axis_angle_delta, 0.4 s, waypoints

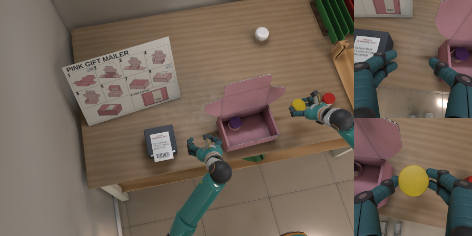R 593 -309 948, 59 4 -81, 7 -100 0, 44, tips 0 -31 145, 12 30 146, -12 32 146. L 592 106 965, 67 -6 -74, -9 -100 0, 55, tips 0 37 146, 12 -35 146, -12 -36 146. Base. Camera 308 310 2146, 32 -12 -94, -35 -94 0

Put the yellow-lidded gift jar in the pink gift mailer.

right position: -0.2 16.3 0.0; rotation: 0.04 0.01 -1.00 10.1; gripper: 3.0; thumb: 0.0 1.5 -0.4; index: 0.0 -1.1 -0.3; middle: 0.0 -1.2 -0.3
left position: 0.0 0.0 0.0; gripper: 5.5; thumb: 0.0 0.0 0.0; index: 0.0 0.0 0.0; middle: 0.0 0.0 0.0
base: 0.0 0.0 0.0
